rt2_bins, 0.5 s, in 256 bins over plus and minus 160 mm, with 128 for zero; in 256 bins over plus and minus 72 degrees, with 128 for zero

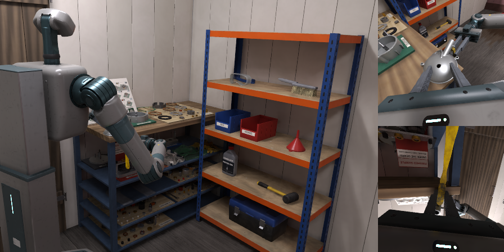R 580 69 842, 5 100 -5, -99 6 12, 21. L 561 191 904, 50 -58 -65, -78 -63 -4, 58. Base. Camera -822 -1152 1470, 84 47 -28, 50 -86 4

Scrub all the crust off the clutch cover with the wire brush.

0 134 127 128 128 128 128 254 128 128 128 128 128 128 140 128 128 128
